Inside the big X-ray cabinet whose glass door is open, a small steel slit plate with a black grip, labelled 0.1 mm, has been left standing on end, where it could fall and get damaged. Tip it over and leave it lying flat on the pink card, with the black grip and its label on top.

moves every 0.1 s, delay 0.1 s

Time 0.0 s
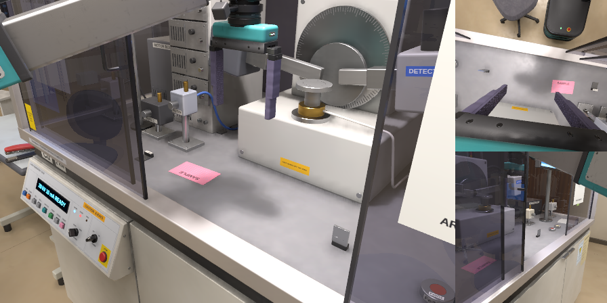C525 R508564438500600500424500565128e487501428

hold
R502501499
R506502496500500500493
R512504490
R519507484501500499491
R527510478
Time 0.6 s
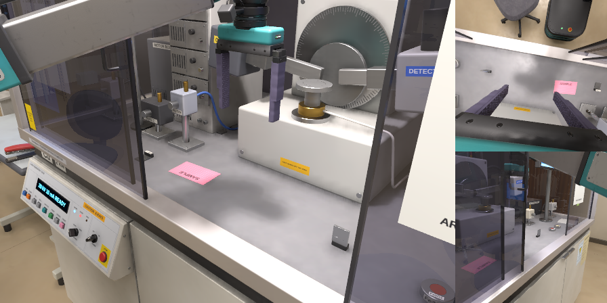C525 R512565435500600500424500565112e489502427

R533513472501500499490
R537515469502501499500
R538517469502501498489
R538519469
R537520470501500498486
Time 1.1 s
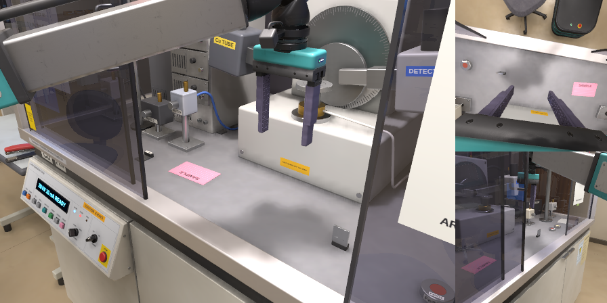C525 R529572422502600503424499566091e504508412

R537523471502500497500
R535526471502501497484
R533529473502501498500
R530533475502500498495
R525534480502500497500
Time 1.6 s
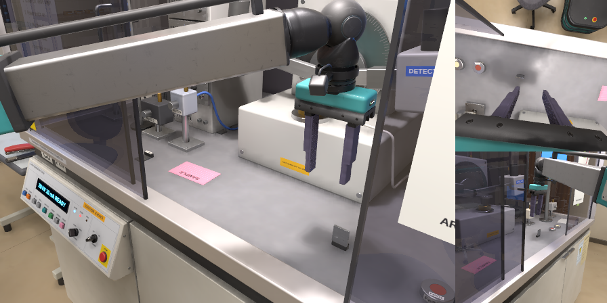C525 R550587405505600507425499566056e520520397

R518533486503501497500
R511528493
R505521496501500498500
R502514498
R500509499
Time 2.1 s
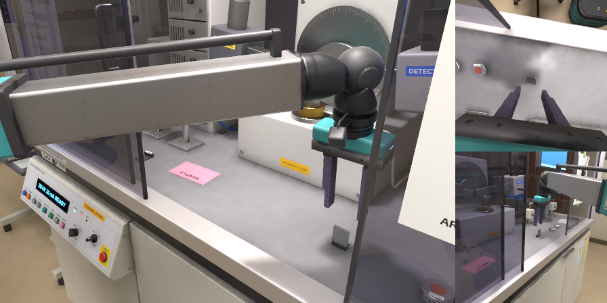C525 R557602399509599510425500566056e526534389

hold
R500501500
hold
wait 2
R501503500
R501507499500501500492
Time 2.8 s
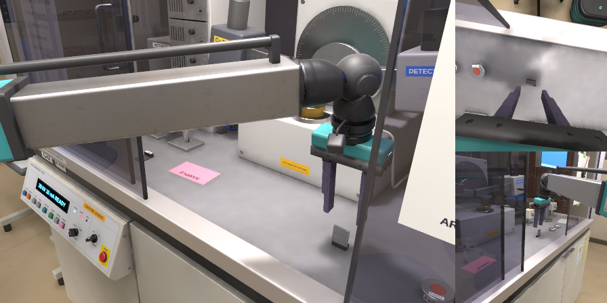C525 R557604399509599510425500566056e526537388

R500513499
R500515499500500500490
R500513499
R500509500
R500504500
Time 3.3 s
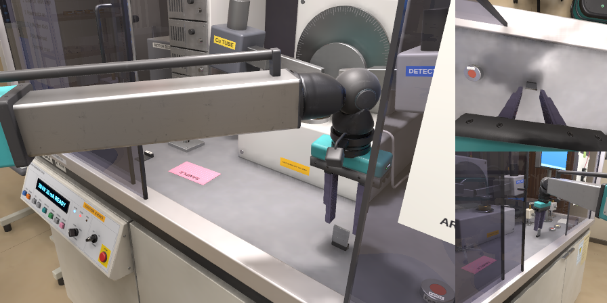C525 R557610398509599510426500567046e526542388

hold
R500500500500500500482
hold
hold
hold
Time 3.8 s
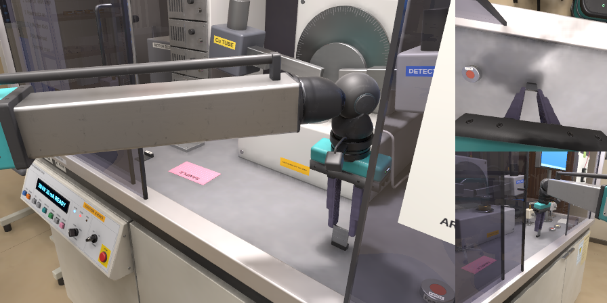C525 R557611399509599510426500567031e526543388

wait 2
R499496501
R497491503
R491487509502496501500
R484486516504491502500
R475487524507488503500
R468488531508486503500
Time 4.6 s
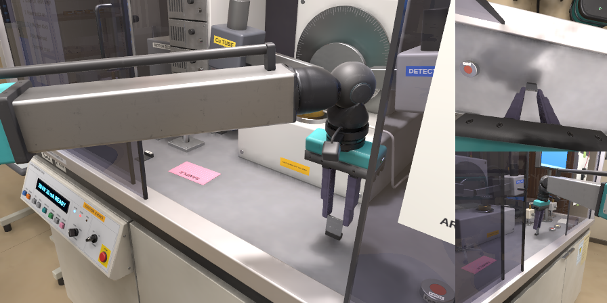C525 R553607402507599514421497562031e523539389

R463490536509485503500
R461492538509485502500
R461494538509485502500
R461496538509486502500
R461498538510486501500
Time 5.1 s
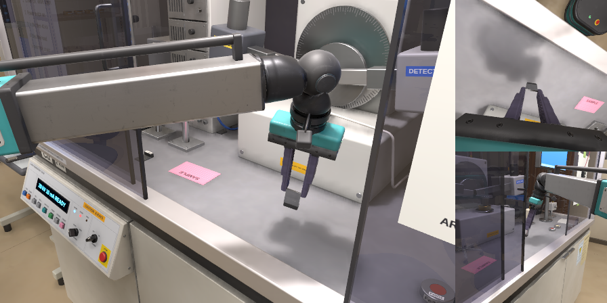C525 R534602421498596529408486537031e511537395

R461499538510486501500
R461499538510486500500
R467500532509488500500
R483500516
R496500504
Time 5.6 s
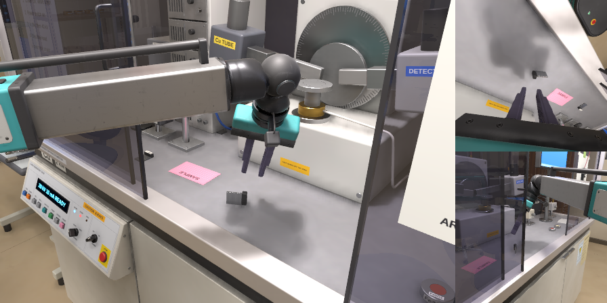C525 R513601441488589543402482510028e498540404

hold
R500500500500500500505
R498501499498500499500
R495502498496500498518
R491504497493501497500
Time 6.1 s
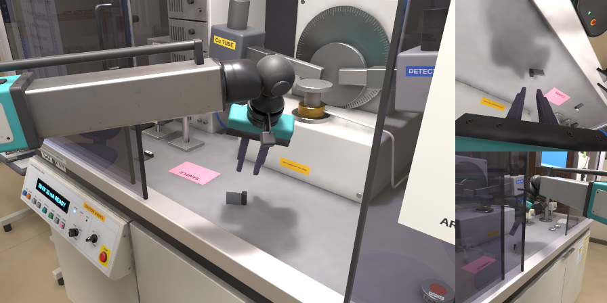C525 R512601441488590543402482509031e497540404

R489507495489501495524
R488510494486501494500
R489511495485502494506
R494510495487501494500
R497509496490501495500
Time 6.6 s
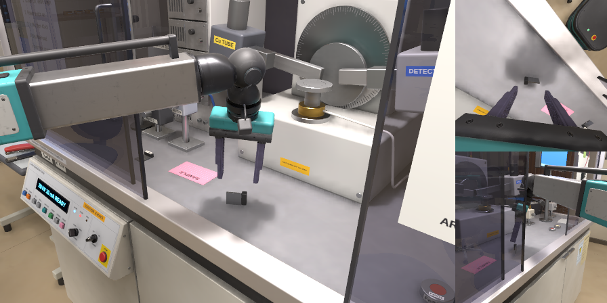C525 R506606439498597522401495514072e485540413

R499507498493501497500
R500505499
hold
R500501500499500500500
hold
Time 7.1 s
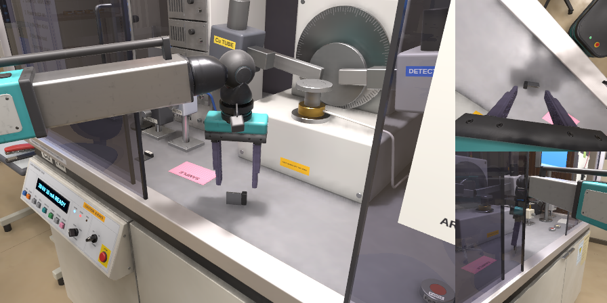C525 R506609438502599514401500515072e481541419

hold
hold
R500503500
R500506501500500500491
R500511501
R499514501500500500490
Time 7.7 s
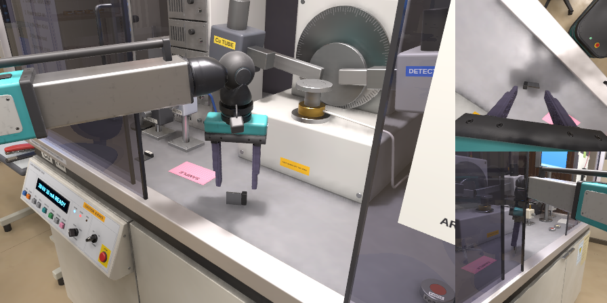C525 R506610438502599513401500515072e481542419

R499512501
R500507501
R501504500
hold
R500500500
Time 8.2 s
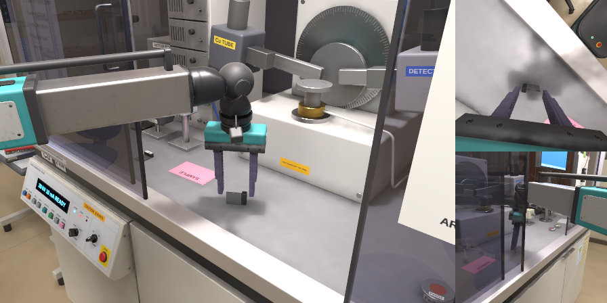C525 R506615438502599513401500515062e481547420

R499499500500500500482
hold
R500500500
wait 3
R500496501
R498490502501500500500
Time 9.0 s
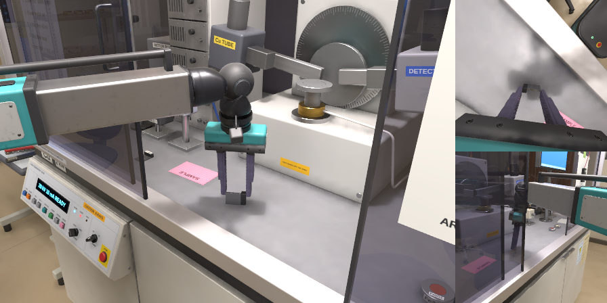C525 R506615438502599513401500515047e481547420

R494485507504497501500
R490482513508494502500
R486482520511492503500
R481485526513491504500
R477490530515490504500
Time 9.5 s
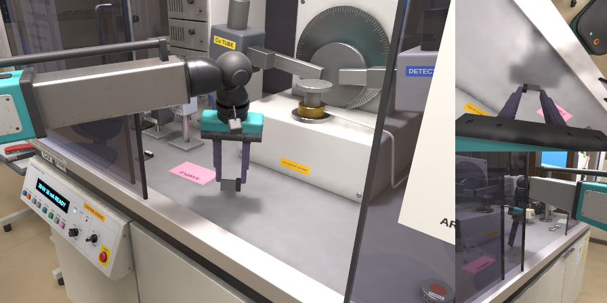C525 R501608444498597523400496508047e480541418

R476494531516490503500
R476497531516490502500
R477499532516490502500
R477502531516490502500
R478504530516491501500
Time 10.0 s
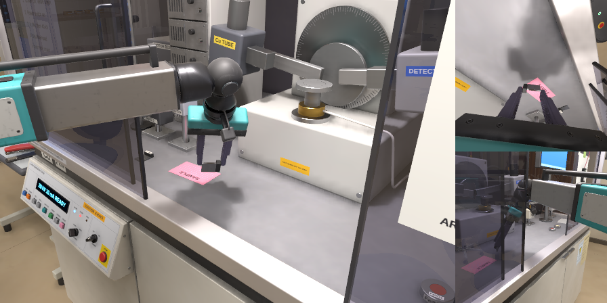C525 R489605460487587548401492487047e475545417

R479506529516492501500
R480508526516492500500
R485511520514493500500
R490511513511495500500
R494509507508496500500
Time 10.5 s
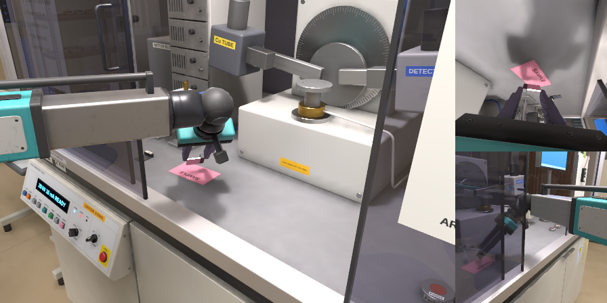C525 R478609475477570568405497470047e471559418

R497507503505498500500
hold
hold
hold
R500503500
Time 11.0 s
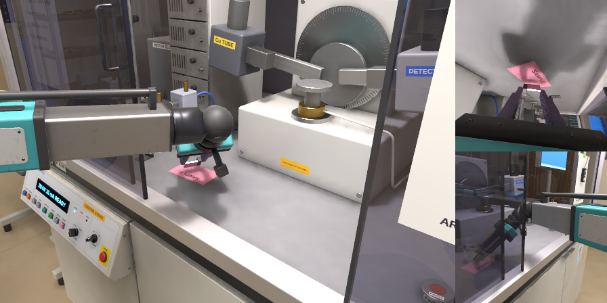C525 R476612477474564572406500467047e471565417

R500506500
R501508499
R501509497
R502509495
R502509494
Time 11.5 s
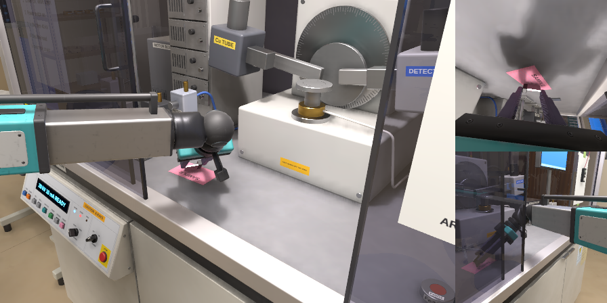C525 R477614476474564572406500467047e472567416

R502509496
R501507497
R501505498
R501504498
hold
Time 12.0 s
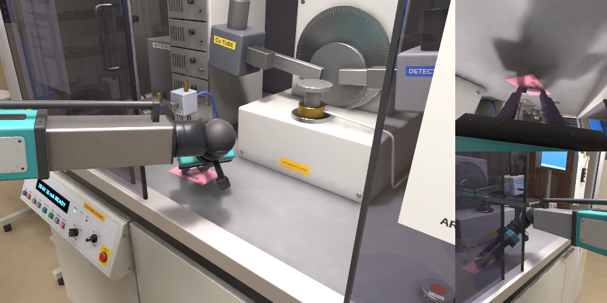C525 R477618474474564572406499467048e472570414

hold
R500501500
hold
R500501500500500499510
R500501500500500499509
